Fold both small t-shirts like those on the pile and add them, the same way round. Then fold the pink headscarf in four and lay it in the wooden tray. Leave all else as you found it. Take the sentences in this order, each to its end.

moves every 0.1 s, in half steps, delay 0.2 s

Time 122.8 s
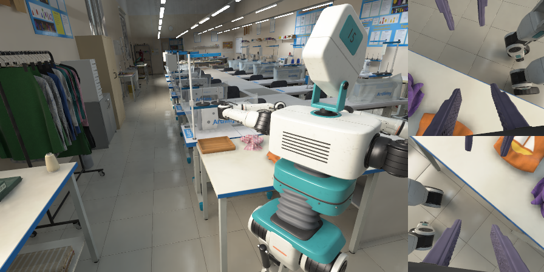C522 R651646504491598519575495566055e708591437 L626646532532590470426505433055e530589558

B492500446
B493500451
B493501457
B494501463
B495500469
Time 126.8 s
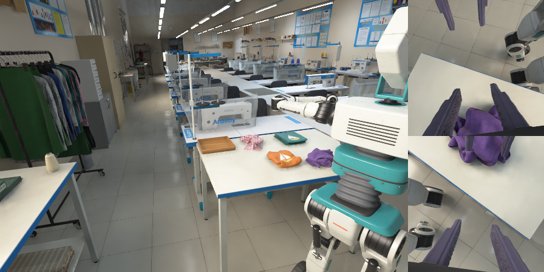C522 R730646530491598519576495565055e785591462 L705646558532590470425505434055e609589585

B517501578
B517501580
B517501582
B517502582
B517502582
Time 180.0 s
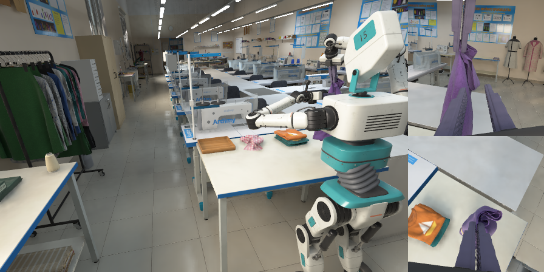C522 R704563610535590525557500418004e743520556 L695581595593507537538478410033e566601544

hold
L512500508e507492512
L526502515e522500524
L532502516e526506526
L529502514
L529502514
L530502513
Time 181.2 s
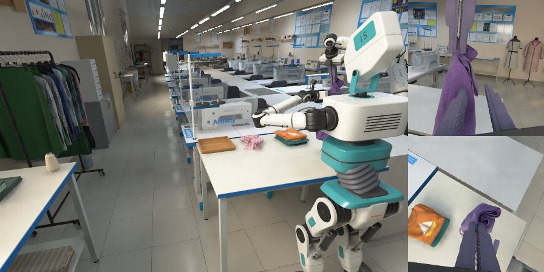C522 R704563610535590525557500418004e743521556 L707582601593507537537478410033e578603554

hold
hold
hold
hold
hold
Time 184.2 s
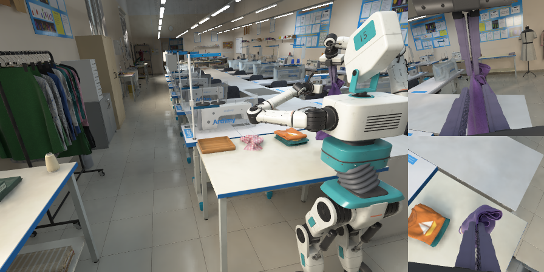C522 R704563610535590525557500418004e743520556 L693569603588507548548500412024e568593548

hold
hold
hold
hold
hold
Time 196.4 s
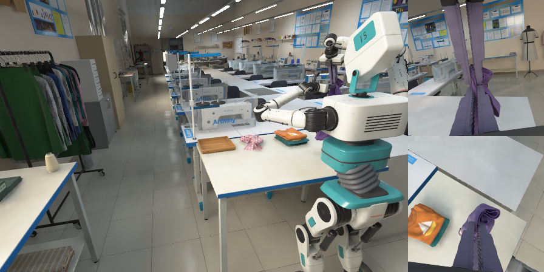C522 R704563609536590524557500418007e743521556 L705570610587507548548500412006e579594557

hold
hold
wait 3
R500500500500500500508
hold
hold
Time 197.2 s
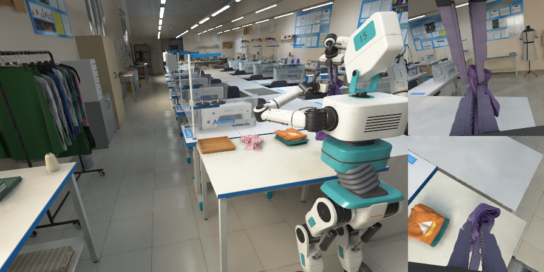C522 R704563610536590525557500418016e743521556 L705570610588507548548500412006e579594557

hold
R497494498500500500507
R492482494
R487464491500500500506
R479448488e458488480
R480452487501496498503e460482469
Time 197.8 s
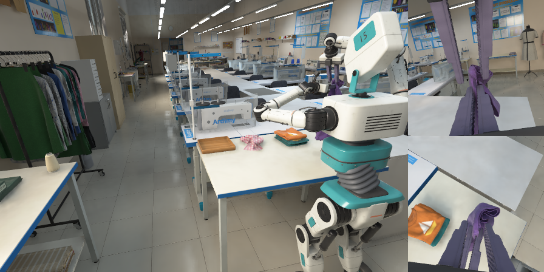C522 R703561609536590524557500418031e742520555 L705570610588507548548500412006e579594557

R489468488504488498500
R501482491504482498500
R507490493504476498500
R509494494504472498503
R510494492504472498500
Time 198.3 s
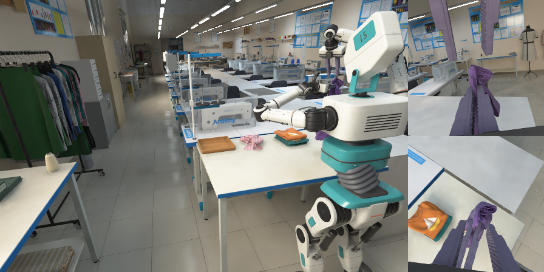C522 R700551606534589529563501422040e737517549 L705570609588507548548500412006e579594557

R512492493505472496500
R516494494505472496500
R522496493504472498504
R524496492504472498500
R529496493504472498500
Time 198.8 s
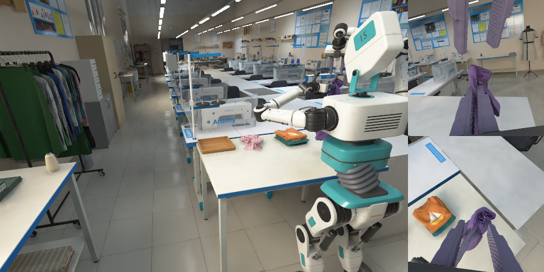C522 R703550604528587541582501442043e749515545 L705570610588507548548500412006e579594557

R533496493504472498500
R538496494504472498503
R543498493504472498500
R548498493505472496500
R554498495503472495500
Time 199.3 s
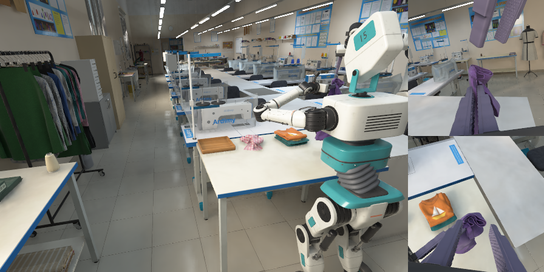C522 R712549602517584551594501467050e766518542 L705570610588507548548500412006e579594557

R544498495502478497500e557536504
R521500497
hold
R497500501
hold
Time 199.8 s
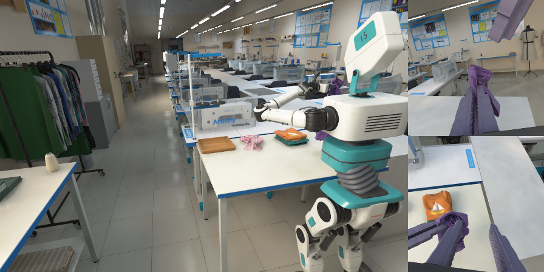C522 R723548601507582557599500487050e782526542 L705570609588507548548500412006e579594557

hold
hold
hold
hold
hold
hold
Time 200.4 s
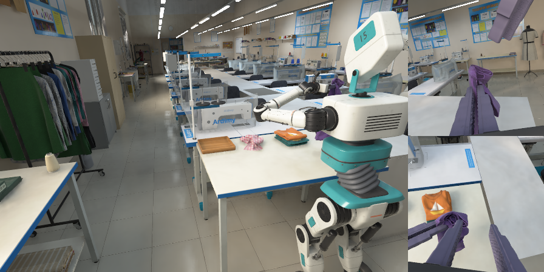C522 R723548601508582556599500487050e782525542 L705570610588507548548500412006e579594557

hold
R521504497504488505500
R544508495507476507500e576562505
R554510495509472508500e580576505
R550514497509474508500e572578500
R543512497509474508500e564578497
R541512496509474508500e558578492
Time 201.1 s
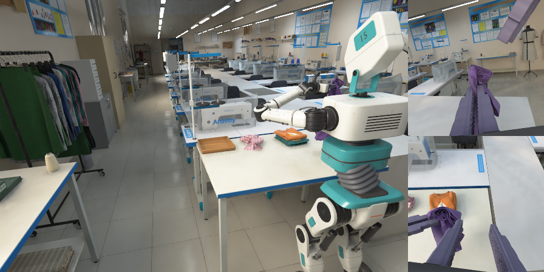C522 R730550600496580560600504501050e794536542 L705570610588507548548500412006e579594557

R540514498509474508500e550578490
R536514500509474508500e541576489
R533514500509474508500
R529514500509474508500
R526514498509474508500
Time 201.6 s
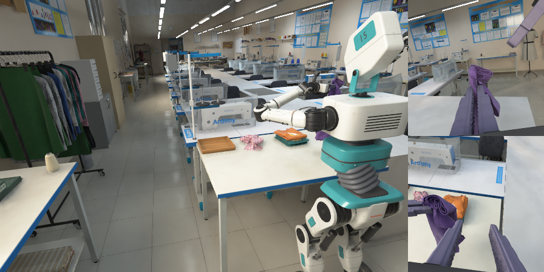C522 R742553600473572564596511527050e810558540 L705570610588507548548500412006e579594557

R520516499509474508500
R514516500509474508500
R513516499509474508500
R508516498509474508500
R501518498509474508500
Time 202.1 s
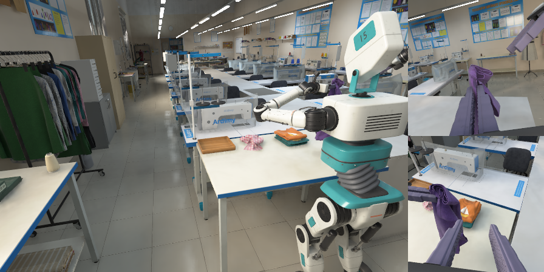C522 R748558599450563560583515554050e816575533 L705570610588507548548500412006e579594557

R497518498509474508500
R494518498509474508500
R493518500509474508500
R493520503509474508500
R492522504509474508500
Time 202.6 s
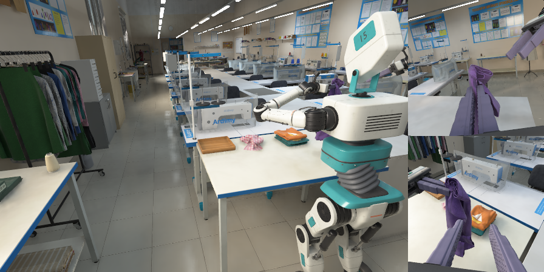C522 R748562599433554551567516572050e818586527 L705570610588507548548500412006e579594557

R492524504509474508500
R491522506510474507500
R488522507510474507500
R487524508509474508500
R486526510509474508500
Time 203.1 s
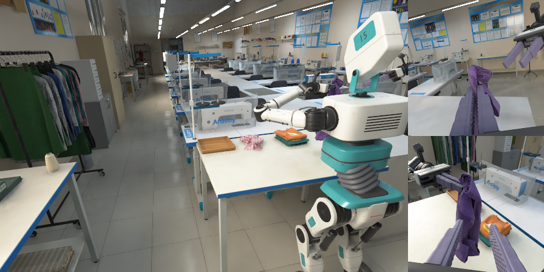C522 R746569600417543534543512589050e819590524 L705570610588507548548500412006e579594557

R485526512509474508500
R482526512509474508500
R480528513511474509500
R477530513512474508500
R476530515510474507500
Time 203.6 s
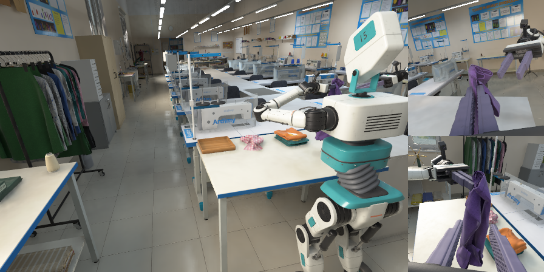C522 R741576603407533515518507598050e818588527 L705570610588507548548500412006e579594557

R477528513507476507500
R485516509506486506500
hold
R501500498501500498500
hold
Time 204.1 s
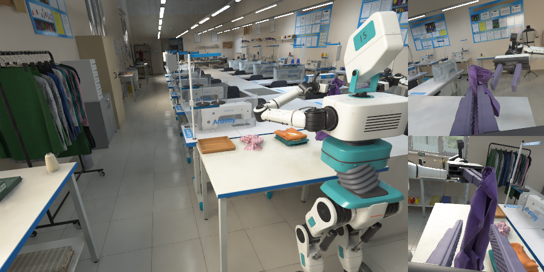C522 R736582607404527499499500600050e816582536 L705570610588507548548500412006e579594557

R500500500500500500500
hold
hold
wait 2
R485504505500500500493
R471508512500500500485
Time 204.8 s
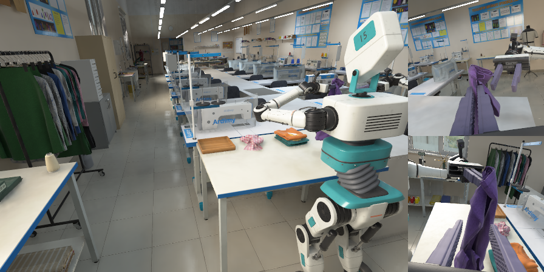C522 R736582606404527499499500600050e816582536 L705570610588507548548500412006e579594557

R465510513
R467510510500500500482
R468508505
R469508503e494486508
R467510502
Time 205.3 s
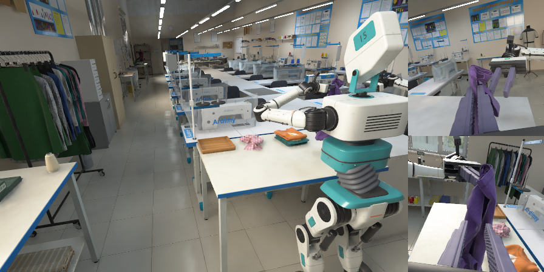C522 R729584609404527499499500600032e815580539 L705570610588507548548500412006e579594557

R466508501500500500500
R467510500
R468510498
R481506497
hold
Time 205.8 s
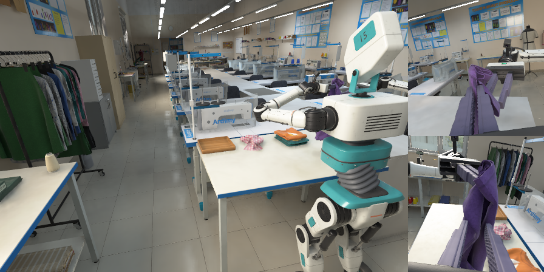C522 R720587609404527498498500600032e814578542 L705570610588507548548500412006e579594557

R502500501
hold
hold
R500500500500500500490
R500500500500500500490
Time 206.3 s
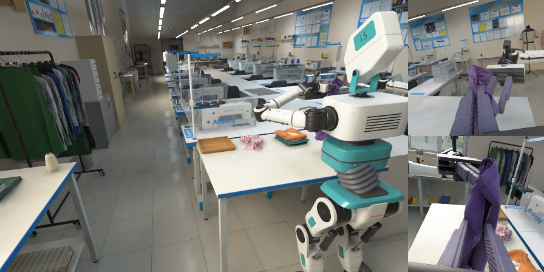C522 R718588609404527499499500600032e814578542 L705570610588507548548500412006e579594557

R500500500500500500490
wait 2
R500500500501500498490
R500500500501500498490
R500500500500500500494
R500500500500500500494
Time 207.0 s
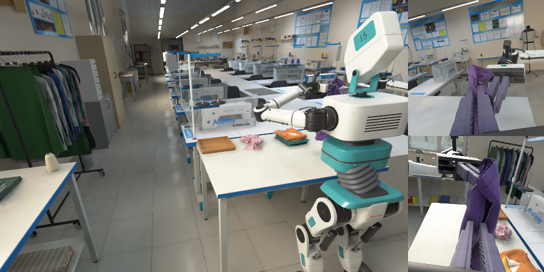C522 R718588609404528499499500600012e814578542 L705570610588507548548500412006e579594557

R500500500500500500494
hold
hold
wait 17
R500496500 L489500498
R500494500 L480500494
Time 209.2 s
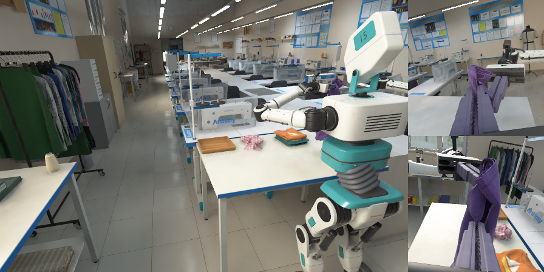C522 R718588609404528499499500600004e814578542 L705570610588507548548500412006e579594557

R500492500 L476500493
R500492500 L474500495
R500492500 L474502495
R500492500 L476500493
R500492500 L476500493e479494481
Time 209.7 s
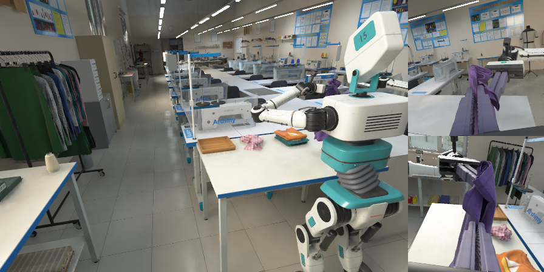C522 R718586609404528499499500600004e814577542 L699570608588507548548500412006e575594553

R500492500 L474500495e477492480
R502494501 L474500495e477494480
R502494501 L474500495e475498479
R503492499 L474500495e480494480
R503494499 L474500495e477498477
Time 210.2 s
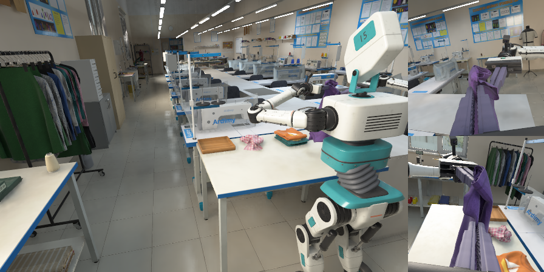C522 R717584609404527499499500600004e813577542 L693571607588507548548500412006e569593548

R503494499 L473500494501500498495e478498476
R502494501 L473500494
R500492500 L474500495
R500492500 L477502495
R500492500 L477502495
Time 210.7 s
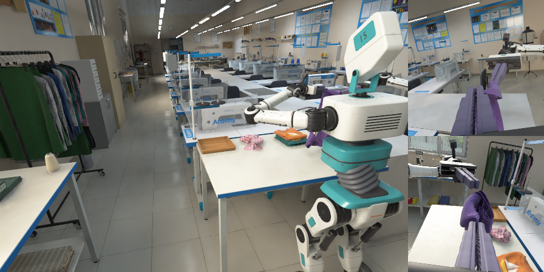C522 R718582609404528499499500600004e813576543 L685571605588506548548500412005e563592542

R500494500 L482502495
R500496500
hold
L500500500
hold
